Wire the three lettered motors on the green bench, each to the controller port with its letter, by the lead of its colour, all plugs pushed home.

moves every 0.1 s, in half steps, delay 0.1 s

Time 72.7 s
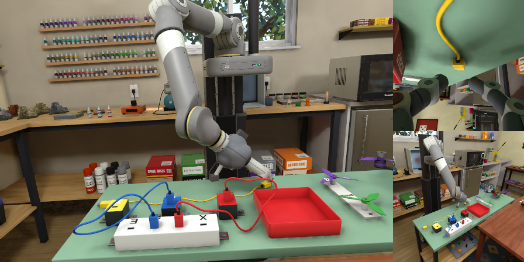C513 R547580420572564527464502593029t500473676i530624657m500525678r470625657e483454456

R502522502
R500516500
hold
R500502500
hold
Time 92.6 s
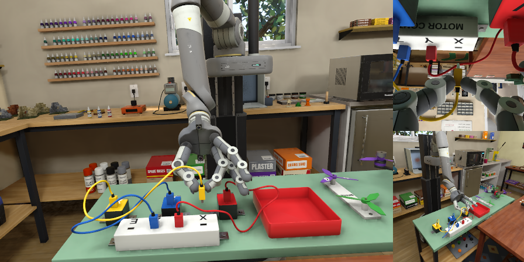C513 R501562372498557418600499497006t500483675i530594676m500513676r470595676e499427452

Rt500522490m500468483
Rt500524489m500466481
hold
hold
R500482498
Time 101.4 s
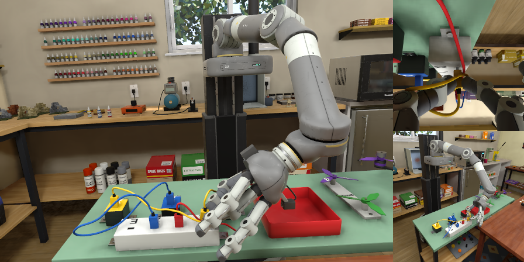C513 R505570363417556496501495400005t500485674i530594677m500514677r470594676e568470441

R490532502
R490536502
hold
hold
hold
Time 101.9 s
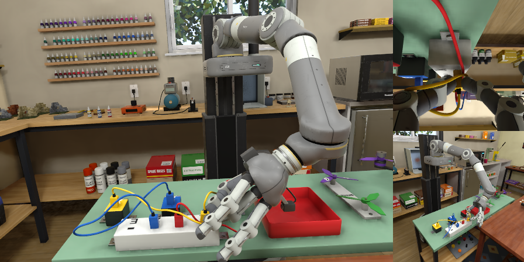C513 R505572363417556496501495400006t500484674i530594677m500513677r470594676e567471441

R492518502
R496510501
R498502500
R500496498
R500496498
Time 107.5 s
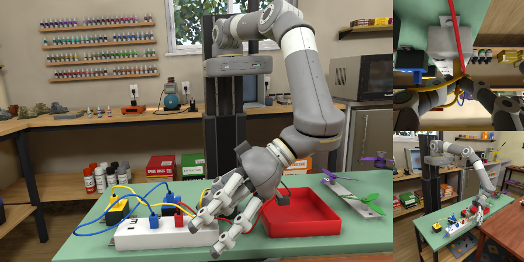C513 R502569362418557497501496400001t500485675i530595676m500509677r470595676e566467440

R498520502
R500524500
R498526500
R498530500
R498534500
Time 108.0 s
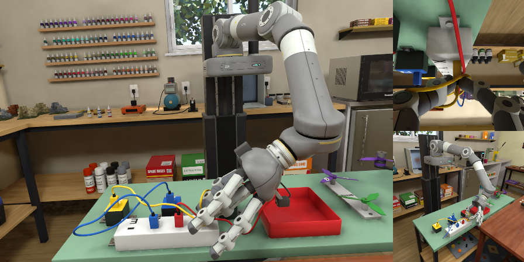C513 R502569362417556497501495400001t500484675i530595676m500509677r470595676e566468441

R498536500
hold
hold
R500514502
R500498502t500525489m500465479
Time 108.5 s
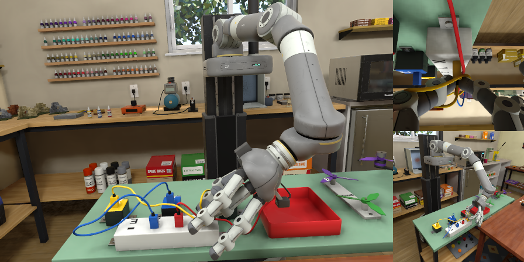C513 R502569363417556497501496400001t500484675i530595676m500509677r470595676e566467441

R500492500
R502490500
hold
hold
Rt500522489m500466480
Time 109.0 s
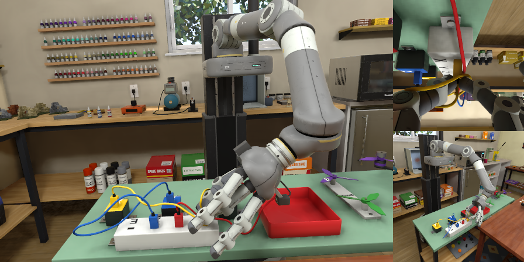C513 R502568363418557497501496400001t500485675i530595676m500509677r470595676e566465440

R500494500t500515492i500508497m500476486r500508496
Rt500501498i500517491m500497496r500517491
R502494500t500491500i500522487m500512500r500525484
R509488502t500489501i500517489m500515501r500517489
R518482506t500488501i500515489m500516502r500514490
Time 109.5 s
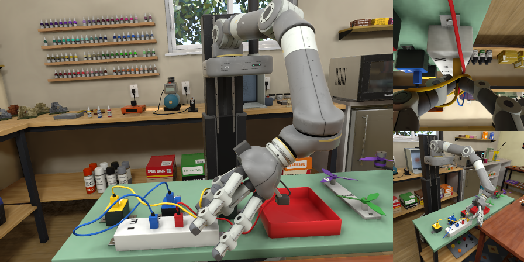C513 R502567362418557497501496400008t500482675i530612667m500513676r470613666e567464441

R527478508t500492501i500509492m500508501r500508494
R532474507500502500500t500494501m500504501r500506495
R535470508i500503497
R532468507t500499500m500499500
R531468509
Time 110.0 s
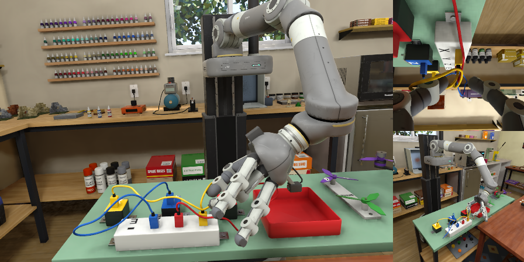C513 R511559364418557497501495400030t500472676i530624657m500525678r470624657e573456442

R528468508t500502500
R524472505t500502500
R519478504t500502500
R513484503
R511488502
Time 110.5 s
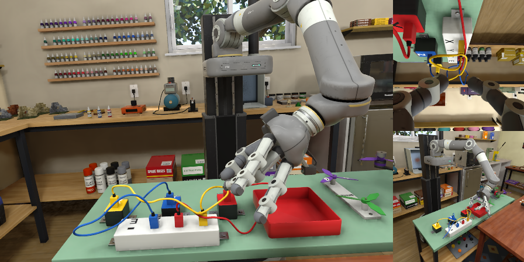C513 R517552365418557497500495400027t500474676i530625657m500524678r470624657e577450444

hold
hold
R500500500
hold
R499498504t500496500m500504500
R498490519502496498500t500489500m500511500
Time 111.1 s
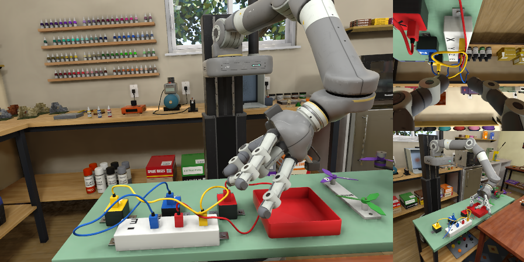C513 R518551366418557497500496400026t500474676i530625657m500524678r470624657e578449444

R500482537502494498500m500511500
R499480551503486493500
R499484560504478491500
R498486564506474488500
R498490564507472486500
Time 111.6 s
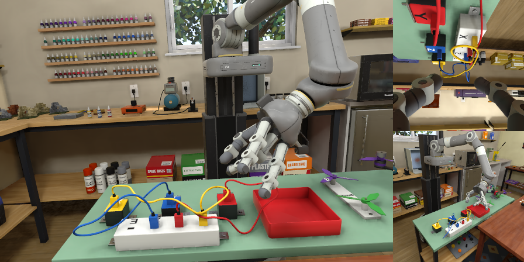C513 R518547380424563486517498401048t500463676i530625657m500535678r470625657e584428452

R497492568507472486500
R496496573505472487500
R499500578506474488500e526452543
R499502584506476490500
R498504580506484492500
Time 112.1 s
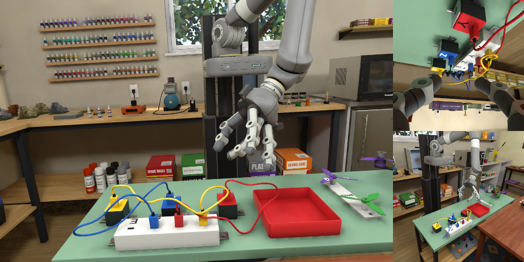C513 R518546400438572470542499409048t500463676i530625657m500535678r470625657e592413465

R500504570503492495500
R500506553502496498500
R499504539
R497502523
hold
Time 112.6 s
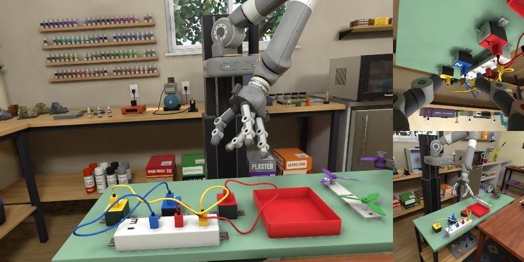C513 R518547413441574469547500412048t500463676i530625657m500535678r470625657e606418474

R500502500
hold
hold
hold
hold
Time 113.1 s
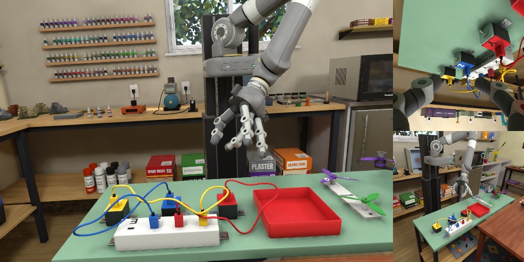C513 R518547414441574469546500411048t500463676i530625657m500535678r470625657e606418474

hold
hold
hold
hold
hold
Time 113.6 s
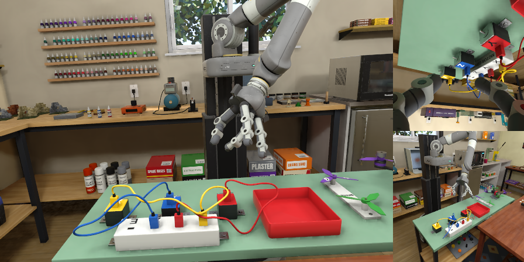C513 R518547414441574469546500411048t500463676i530625657m500535678r470625657e606418474

hold
hold
hold
hold
hold
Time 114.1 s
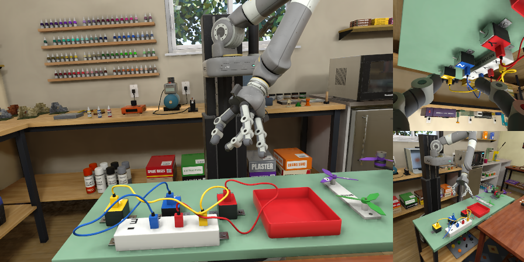C513 R518547414441574469546500411048t500463676i530625657m500535678r470625657e606418474

done
